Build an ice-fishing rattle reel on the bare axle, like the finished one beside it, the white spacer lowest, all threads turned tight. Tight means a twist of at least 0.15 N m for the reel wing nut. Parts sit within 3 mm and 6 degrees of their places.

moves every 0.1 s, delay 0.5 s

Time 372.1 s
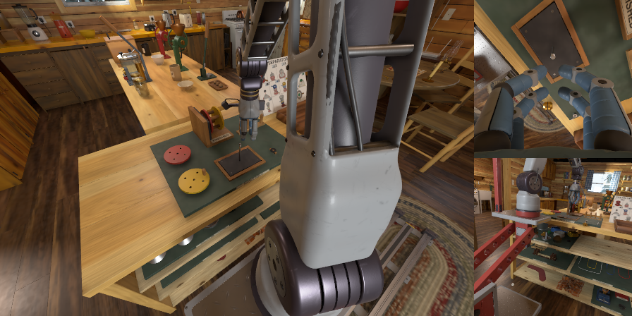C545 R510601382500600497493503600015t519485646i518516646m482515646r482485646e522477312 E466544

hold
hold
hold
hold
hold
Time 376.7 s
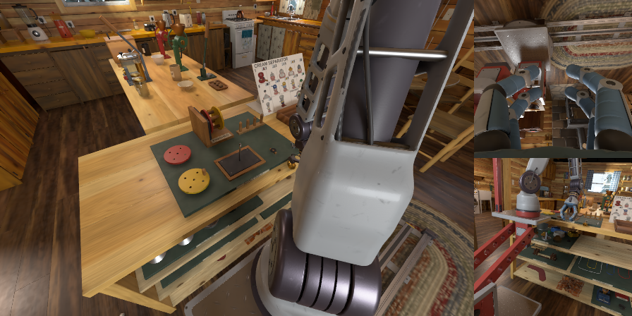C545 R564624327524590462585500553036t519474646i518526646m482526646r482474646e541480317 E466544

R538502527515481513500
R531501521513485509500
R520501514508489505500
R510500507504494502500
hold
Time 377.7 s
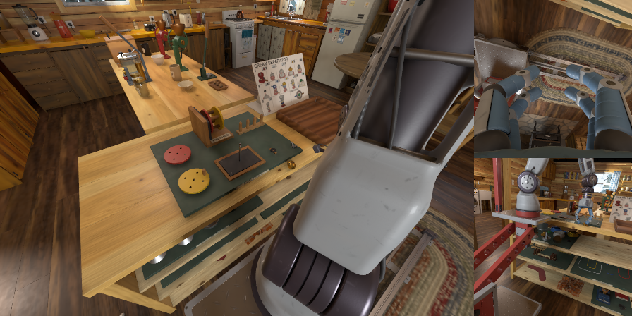C545 R585625344508599494562500578036t519474646i518526646m482526646r482474646e555480310 E466544

R529494533501489502500
R537499542501485503500
R539502544501482504500
R539504545501481504500
R539505544502481503500
R538506543502481502500
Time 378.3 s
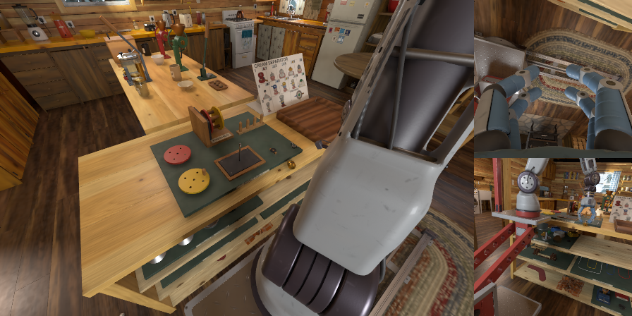C545 R590623350508600494558500582036t519474646i518526646m482526646r482474646e558481312 E466544

R535507539502482502500
R527505530502487502500
R517504520502491501500
R508501510
hold
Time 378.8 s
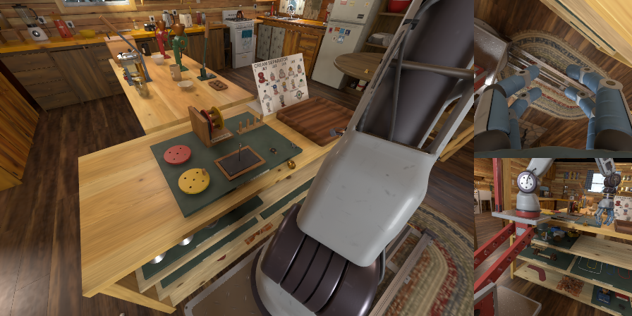C545 R609624372502600498530501595036t519474646i518526646m482526646r482474646e571493324 E466544

R500500500
hold
hold
E505501
E521504
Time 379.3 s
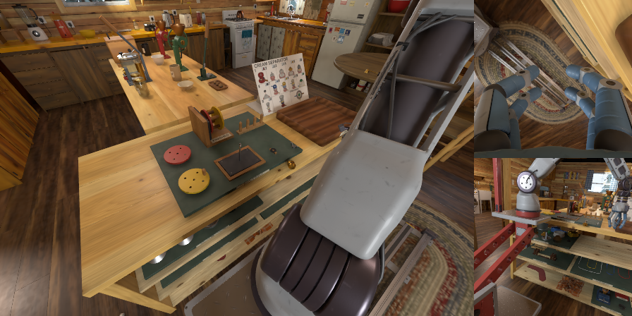C545 R619626383500600500513500599036t519474646i518526646m482526646r482474646e576499328 E466544

E547508
E577513
E607518
E633523
E654526
E668529
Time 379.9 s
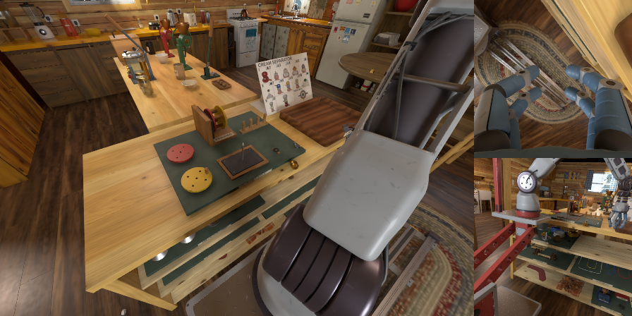C546 R629626375500600500519500598036t519474646i518526646m482526646r482474646e582499323 E469545

E676530
E678530
E672529
E659527
E640524
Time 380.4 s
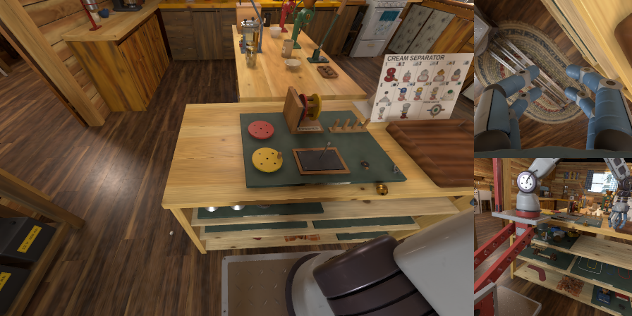C552 R691624267501600500575499566036t519474646i518526646m482526646r482474646e623497254 E507551

E616520
E586515
E554510
hold
hold
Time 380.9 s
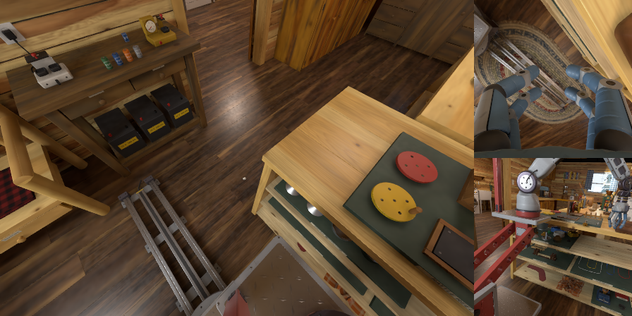C561 R652621111500600500599499486036t519474646i518526646m482526646r482474646e598494155 E557560

hold
hold
hold
hold
R501490501500503500500i500499500m500499500r500501500
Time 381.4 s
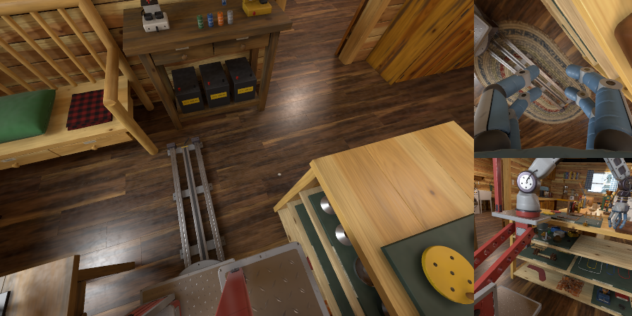C564 R608620071500600500590499456036t519474646i518526646m482526646r482474646e570493129 E574563

R503479503500508500500t500504500i500496500m500496500r500504500
R509465508500520500500i500495500m500495500r500505500
R515459514501532500500t500504500m500495500r500505500
R522457521501539500500t500504500i500496500m500495500r500505500
R526462524500540500500t500504500i500496500m500495500r500505500
R523472521500532500500t500504500i500496500m500495500r500505500
R516483515500522499500t500504500i500496500m500495500r500505500
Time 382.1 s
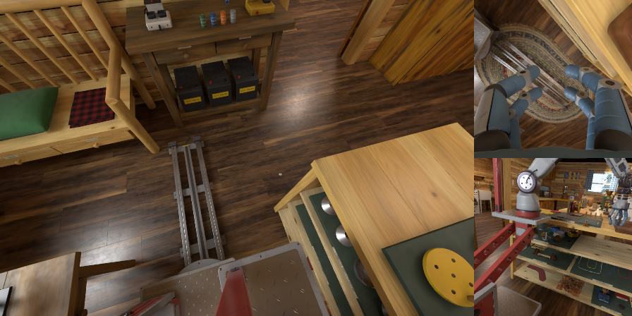C564 R609613072500600499583499445030t519477646i518523646m482523646r482477646e568489133 E574563

R508493508501511500500t500504500i500496500m500495500r500505500
Rt500504500i500496500m500495500r500505500
Rt500504500i500496500m500495500r500505500
Rt500504500i500495500m500495500r500505500
Rt500504500i500495500m500495500r500505500
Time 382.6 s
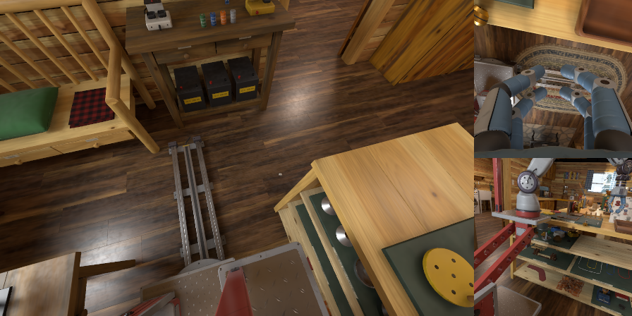C564 R619596082500600499540500408019t519483646i518518646m482516646r482484646e568483144 E574563

Rt500504500i500495500m500495500r500505500
Rt500504500i500495500m500495500r500505500 B500502500
Rt500504500i500495500 B500509500
Rt500504500i500496500 B500521500
Rt500505498i500492497m500490496r500510496 B500535500
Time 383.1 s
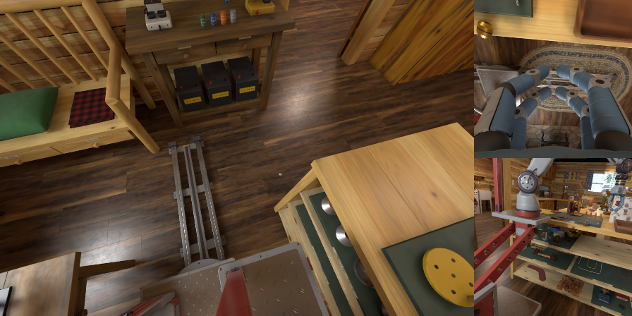C564 R620595083500600500537500407006t519489646i518511646m482509647r482491647e569482144 E574563

Rt500510495i500485492m500483491r500517491 B500548500
Rt500503499i500494498m500492497r500508497 B500557500
Rt500503499i500495498m500493497r500507497 B500564499
Rt500502499m500494497r500506497 B500568499
B500569499
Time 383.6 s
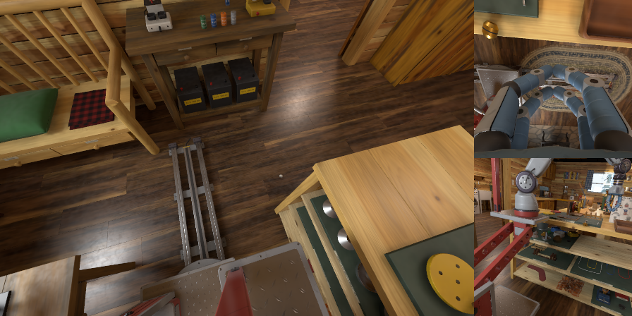C564 R620596083500600500537500407000t519494647i518507647m482506647r482494647e569483144 E574563

Ri500495498r500506497 B500567500
Rm500494497 B500563500
B500557500
B500547500
Rr500505497 B500536500
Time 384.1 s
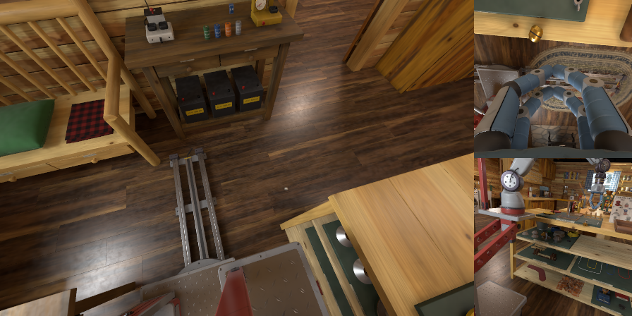C564 R620595083500600500537500407000t519494647i518506647m482506647r482494647e569482144 E574563

Rm500495497 B500523500
Ri500496498
B500502504
Rm500495498r500505498 B500502513
Rt500502498 B500506524
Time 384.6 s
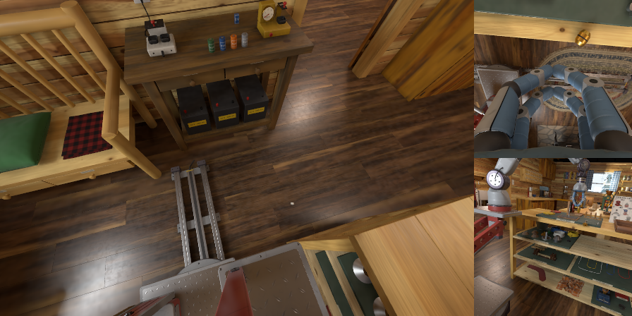C564 R620595083500600500537500407000t519493646i518506647m482506647r482494647e569482144 E574563

B500509534
Rm500495498 B500512543
B501515551
Rr500504498 B502517559
B502519566
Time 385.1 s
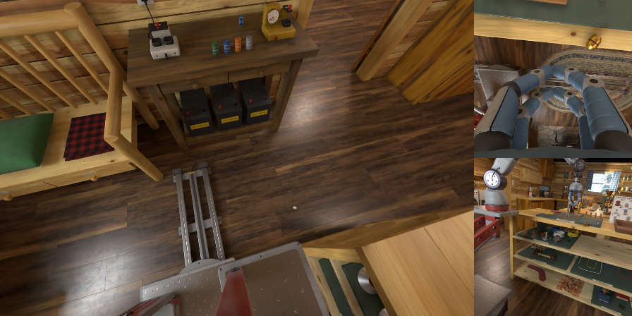C564 R620596083500600500537500407000t519493646i518506647m482506646r482494646e569482144 E574563

Rm500496498 B503520573
R500500500 B505522578
B506523583
B508524585
B510523587
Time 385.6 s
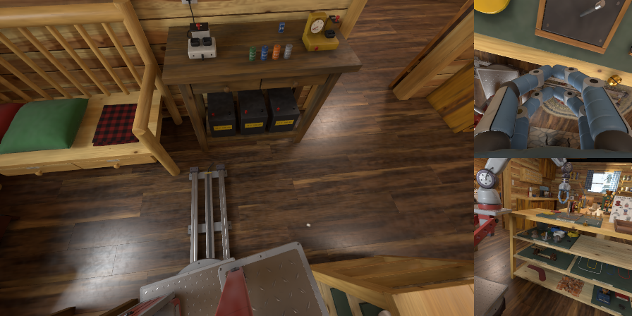C564 R620596083500600500537500407000t519493646i518506646m482506646r482494646e569483144 E574563

B511523588
B512522588
B513521586
B514519582
B514517578
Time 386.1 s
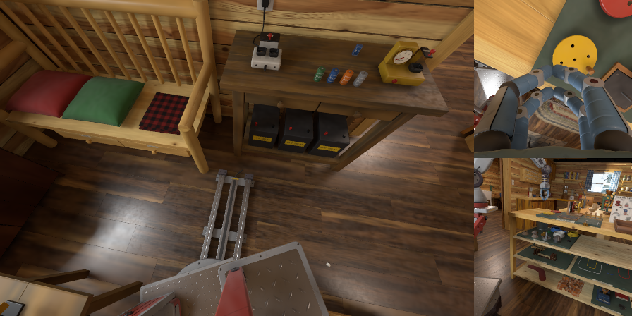C564 R620596083499600500537500407000t519493646i518506646m482506646r482494646e569483144 E574563

B514515573
Ri500497498 B513513567
Rr500503498 B513511560
Rt500502499 B511509552
B509507543
